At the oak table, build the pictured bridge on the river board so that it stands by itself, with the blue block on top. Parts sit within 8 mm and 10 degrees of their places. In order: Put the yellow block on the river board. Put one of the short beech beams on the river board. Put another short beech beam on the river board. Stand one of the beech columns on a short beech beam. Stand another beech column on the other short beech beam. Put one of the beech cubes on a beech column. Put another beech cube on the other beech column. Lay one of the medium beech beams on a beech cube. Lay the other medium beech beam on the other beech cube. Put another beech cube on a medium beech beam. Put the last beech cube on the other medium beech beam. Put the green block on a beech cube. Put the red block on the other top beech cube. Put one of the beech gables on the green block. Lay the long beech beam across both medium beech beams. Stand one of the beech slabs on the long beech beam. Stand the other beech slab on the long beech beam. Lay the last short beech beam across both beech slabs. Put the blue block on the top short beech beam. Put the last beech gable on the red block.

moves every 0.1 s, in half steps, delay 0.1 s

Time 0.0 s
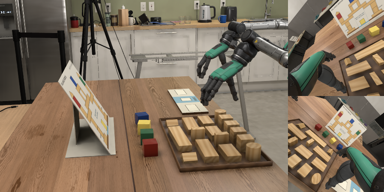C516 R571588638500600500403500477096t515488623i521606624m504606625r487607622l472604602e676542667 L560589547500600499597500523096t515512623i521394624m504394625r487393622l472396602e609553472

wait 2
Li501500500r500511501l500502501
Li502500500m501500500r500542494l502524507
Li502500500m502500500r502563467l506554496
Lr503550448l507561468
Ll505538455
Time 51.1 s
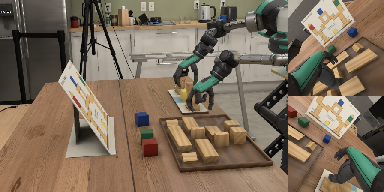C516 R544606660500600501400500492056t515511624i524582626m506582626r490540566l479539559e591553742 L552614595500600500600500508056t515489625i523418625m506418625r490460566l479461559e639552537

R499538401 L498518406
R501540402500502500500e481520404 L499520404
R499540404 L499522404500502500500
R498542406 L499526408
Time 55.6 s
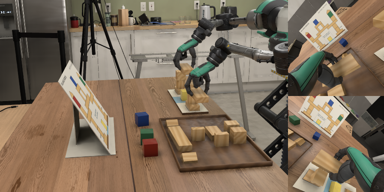C516 R545587697500600501400500491046t515515625i524576625m507576625r490542556l478541551e614542772 L553603635500600499600500509046t515485624i524424625m506424625r490458556l478458551e613557558

R500492605 L502480597e448502574
R502500606 L502480597e453502579
R503506604 L501478596e458498582
R503512604 L503480595e465496586
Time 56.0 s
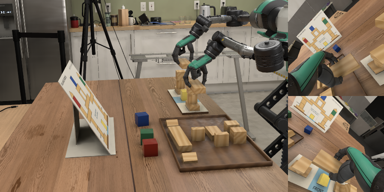C516 R546587719500600501400500491046t515515625i524576625m507576625r490542556l478541551e632538782 L554599656500600499600500509046t515485624i524424625m506424625r490458556l478458551e603557576

R503514604 L503480595e471494587
R501518603502498501500 L502482597502498501500e476492591
R502522602 L502486597e482492592
R501524599 L503492593e487490588
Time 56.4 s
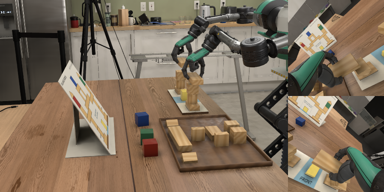C516 R546591739500600501400500490046t515515625i524576625m507576625r490542556l478541551e645535785 L554596674500600499600500510046t515485624i524424625m506424625r490458556l478458551e598555596

R502528594 L502502585t502485498r500499500e489476580
R502532571 L502514562e495480558
R501532545 L501522538e502496536
R501526522 L500522516
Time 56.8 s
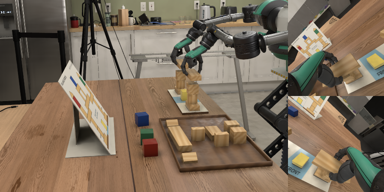C516 R547598757500600501401500490046t515515625i524576625m507576625r490542556l478541551e650534785 L555598690500600499600500510046t516485624i524424625m506424625r490457556l478458551e597552609

R501516505 L501516503
R501508498 L501508498
L501504498
hold
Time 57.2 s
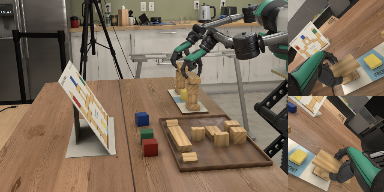C516 R547601759500600501400500490046t515515625i524576625m507576625r490542556l478541551e650534785 L555601691500600499600500510046t516485624i524424625m506424625r490457556l478458551e597554609

R500498500
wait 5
R501498498
hold
R501498498
hold
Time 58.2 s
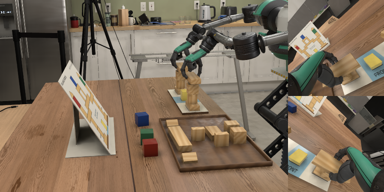C516 R547601759500600501400500490046t515515625i524576625m507576625r490542556l478541551e650534785 L555601691500600499600500510046t516485624i524424625m506424625r490457556l478458551e597554609

hold
R501506498496500500500 L500508500497502501500
R501514498t501512498i499495499m499494499 L498516499t500489499i499505500m500506499
R502512501t500504500i500498500m500498500 L498514499497502501500t500496500i500502500m500502500
R502506501t500499500i500501500m500501500 L501506498t500501500i500499500m500499500
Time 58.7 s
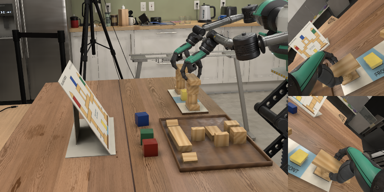C516 R547604759500600499400500490048t515514625i524577626m506577626r490542556l478541551e650534785 L555604691499600497600501508047t516486625i524423625m506423626r490457556l478458551e598555610

Rt500499500i500501500 Lt500501500m500499500
Rt500498500i500502500m500502500 Lt500502500i500498500m500498500
R500498500498500499500t500498500i500502500m500502500 L500498500t500502500i500498500m500498500
R500492500t500496500i500504500m500504500 L500494500t500503500i500496500m500496500
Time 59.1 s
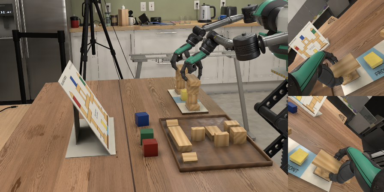C516 R547604758500600499400500490051t515512625i524579626m507579626r490542556l478541551e650534785 L555604691499600497600501508051t516488625i524421625m506421626r490457556l478458551e598555610

R500476496t500498500i500504500m500504500r500499502l500499501 L500478496t500502500m500496500r500501501l500501501
R503458488r500499504l501497503 L503462488t500501500r500500503
R507444462t500501500l501498505 L510454464r500502506l500501504
R510440433r500499506l500499503 L517456438t499499500r500501504e495484434
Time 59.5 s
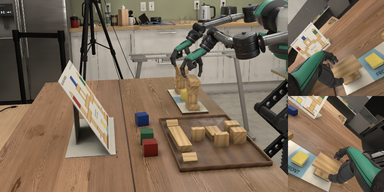C516 R548596755500600499400500490057t515510625i524582626m507582626r490541560l479539554e651533785 L556597688499600497600501508056t516489625i524418625m506417626r490458559l478460552e597552606

R511448411l500500502 L522474413r500503504l501501506e502490412
R513458401r500499505l500500502 L525494401r500502504l501500503e510500401
R516468395500502500500r500500502 L527508397501500498500l500500503e521508396
R517476394r500500502l501500502 L527518397l500500502e530510396
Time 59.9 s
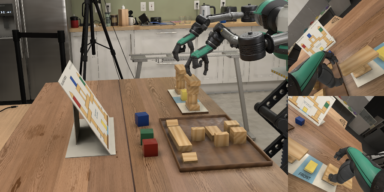C516 R550587734500600499400500491056t515511625i524582626m507582626r490540565l478539557e645534785 L560594668499600498600502508056t515489625i524418625m506417626r490461564l478460558e599552585

R518478392l501500502 L527522397r500499501e538508399
R518484392501500498500 L528526400r500499501e545506401
R518492392l500500502 L528528400l501501501e555504405
R520500393l500500501 L526528399e563502407
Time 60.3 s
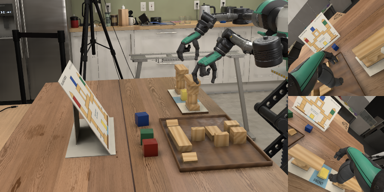C516 R554583708500600499400500492056t515511625i524582626m507582626r490540566l479539559e631538781 L566600643499600498600501508056t515488625i524418625m506417626r490460566l479461560e608553564

R523508392500500500500 L526526399e571498410
R523514392e412520449 L527526402501502498500e578494416
R524522395502502501500e412518440 L527526402e587488422
R524530398 L525528401e593484430
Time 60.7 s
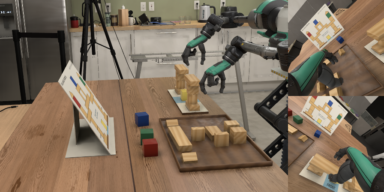C516 R559587685500600500400500492056t515511625i524582626m507582626r490540566l479539560e612542771 L572606622500600499600501507056t515488625i524418625m506417626r490460566l479461560e625552545

R526534399 L525528401e598480438
R525538401 L528526400
R528540400 L528526400
R529538401500502500500 L525526401500502500500
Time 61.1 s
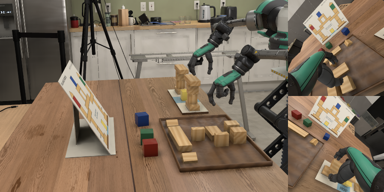C516 R563594665500600500400500493056t515511625i524582626m507582626r490540566l479539560e596549753 L576612603500600499600500507056t515488625i524418625m506417626r490460566l479461560e647547533

R529536401 L527528402
R529538401e462528400 L527526402
R531538402e472524399 L525526401
R533536403e482526398 L525526401
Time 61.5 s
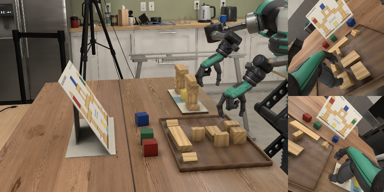C516 R569603644500600501400500494056t515511625i524582626m507582626r490540566l479539560e588556731 L582618581500600499600500506056t515488625i524418625m506417626r490460566l479461560e667540529

R533536403e492528397 L526526399
R533538403e499526397 L525526401
R533538403499502502500e508524397 L526528403
R533540403e516522400 L525528408
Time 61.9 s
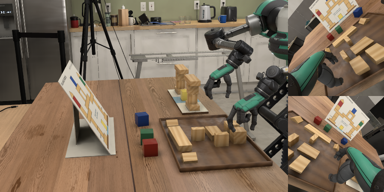C516 R577612620499600501400499494056t515511625i524582626m507582626r490540566l479539560e587561708 L588625557500600499600500506056t515488625i524418625m506417626r490460566l479461560e680534530

R532542407e526526406 L521524422
R531546414e538542418 L515520441500500500500
R523546435e541548440 L509514466
R514542457e540548465 L505510484
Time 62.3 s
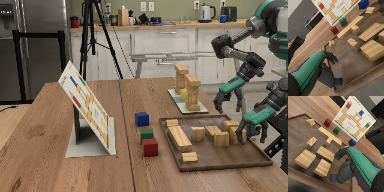C516 R582621604499600501400499494056t515511625i524582626m507582626r490540566l479539560e594569690 L590629547500600500600500506056t515488625i524418625m506417626r490460566l479461560e683532531

R505530480e525532485 L501504494
R500520496
R499510502 L500502500
R499504502
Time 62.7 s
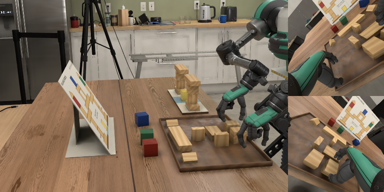C516 R583626601499600501400499494056t515511625i524582626m507582626r490540566l479539560e598573688 L590629546500600499600500506056t515488625i524418625m506417626r490460566l479461560e683532531

hold
hold
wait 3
R499502502 L499498502
hold
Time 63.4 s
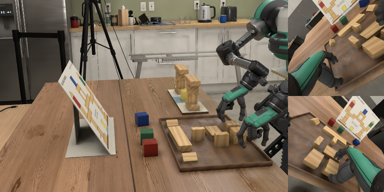C516 R583626602499600501400499494056t515511625i524582626m507582626r490540566l479539560e598574688 L590629546500600499600500506056t515488625i524418625m506417626r490460566l479461560e683533531

hold
hold
R501508503
R501518503e511518504
R501526503e519528504
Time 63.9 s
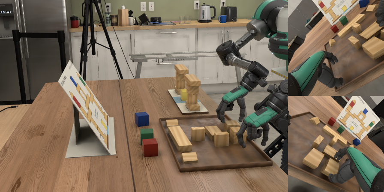C516 R583629602499600501400499494056t515511625i524582626m507582626r490540566l479539560e599575689 L590629546500600499600500506056t515488625i524418625m506417626r490460566l479461560e683533531

R500526500t500503500i500497500m500497500e515522502
R500520500500500500500t500505500i500495500m500495500
R500512500i500495500m500495500
Rt500504500i500495500m500494500
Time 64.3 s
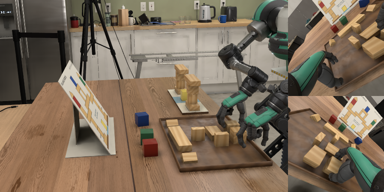C516 R583633602499600501400499494049t515514625i524578626m507578626r490540566l479539560e601578689 L590629546500600499600500506056t515488625i524418625m506417626r490460566l479461560e683533531

Rt500499500i500495500m500498500
Rt500503499i500498499m500498499
R502498501t501510499i499497500m500496499r500500498l500501498
R502488501t501516498i499495499m500494498r500500497l501500497
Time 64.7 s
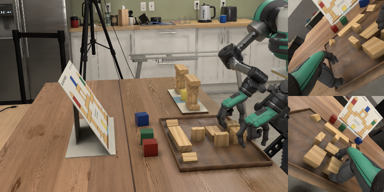C516 R583633602499600501400499494047t515515624i524577626m507577625r490540565l478539558e601578689 L590629546500600499600500506056t515488625i524418625m506417626r490460566l479461560e683533531

R499472502t501516498i499494499r500500497l501501497
R496448511i499492499m499492498r500500497l501501497
R492430525t501515498r500500497 L501500503
R486428547r500500497l500500498 L499496518
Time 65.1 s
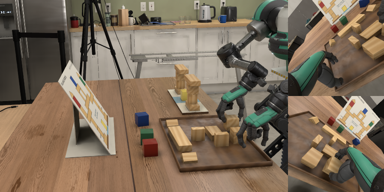C516 R582623605499600501400499494046t515515624i523577625m506576625r490540562l479540555e598576692 L590629546500600499600500506056t515488625i524418625m506417626r490460566l479461560e683533531

R479434567i500492499r500500497l500500498e468478560 L495490535
R474440578e469476570 L493484559
R472444581t500516498r500501497l500501498e475480576 L492478579
R473446584e483482579 L490476590
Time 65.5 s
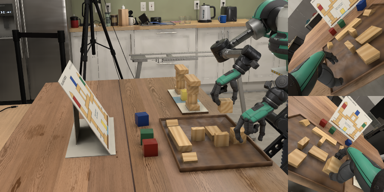C516 R577610620499600500400499494046t515515624i524576625m506576625r490540559l479541553e592572706 L589626558500600499600500506056t515488625i524418625m506417626r490460566l479461560e681534530

R474446582e488480579 L490476594501502498500
R474448582r500501498l500501499e491478576 L489480596
R476452579501498498500e495478574 L489488589
R480458565e498480562 L492504568
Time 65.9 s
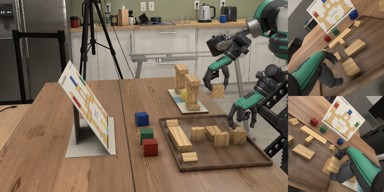C516 R572597639500600500400500493046t515515625i524576625m506576625r490542556l478542551e591568723 L587622579500600500600500505056t515488625i524418625m506417626r490460566l479461560e672539529

R484468549r500502499e501484545 L496516545
R490480529e502490527 L499520521
R495488516 L500514504
R498494508 L500508500
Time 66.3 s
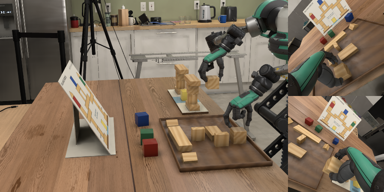C516 R570594645500600501400500493046t515515625i524576625m506576625r490543556l478542551e591565730 L586626583501600500600499505056t515488625i524418625m506417626r490460566l479461560e667542529

L500504500
R499498502 L500502500
hold
hold
hold
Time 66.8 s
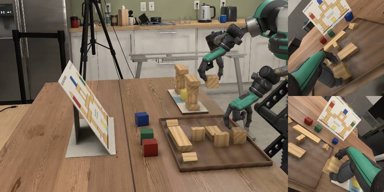C516 R570594646500600501400500493046t515515625i524576625m506576625r490543556l478542551e591565731 L586626583501600500600499505056t515488625i524418625m506417626r490460566l479461560e666542529

R500488500 L502510501500498500500
R501476503 L503520499
R498474515 L501526498
R493478531 L501524498t500497500i500503500m500503500
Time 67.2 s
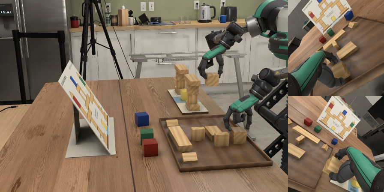C516 R569589648500600501400500493046t515515625i524576625m506576625r490543556l478542551e591564731 L586631583501600500600499506055t515488625i524418625m506417626r490460566l479461560e665543529

R491484550 L500518500t500495500i500505500m500506500
R489488565 L499512502i500505500
R485492575 Lt500496500i500505500m500506500
R483492579e534480579 Lt500497500i500501500m500502499
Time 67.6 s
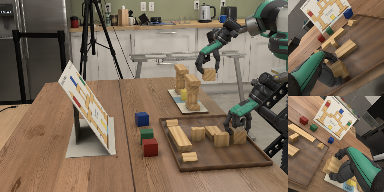C516 R567587660500600500400500493046t515515625i524576625m506576625r490543556l478542551e595562744 L586633583501600500600499506048t515486625i524422625m506422626r490460566l479461560e664545530

R485494580e540476580 Lt501491499i499503500m500504499r500500498l500499498
R485496580e547476577 L503498499t501485498i499505499m500506498r500500497l500500497
R485498580 L502486501t501485498i499506499l501500497
R483494579 L498470503t501485498i500508499m500509498r500500497l501500497
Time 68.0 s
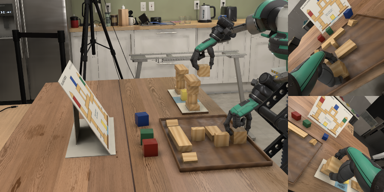C516 R563586677500600500400500493046t515515625i524576625m506576625r490543556l478542551e606557761 L587632583501600500600499506046t515484624i524422625m507423625r490460563l479461557e664544530

R485496580 L491448515r500500497
R485496580 L485434533l500500498
R485496580500498500500 L474432554m499508498r500500497l500500498
R482496580 L465438570e431512510
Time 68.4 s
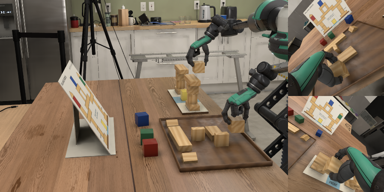C516 R560585697500600500400500492046t515515625i524576625m506576625r490543556l478542551e620550774 L582618592500600500600500506046t515484625i524423625m506423625r491460560l479461554e662544530

R482498580 L459448580t501484497r500499497l500499498
R482496580 L458454585
R485496580 L461460588500498500500
R485494580 L462462589r499499499l500499499
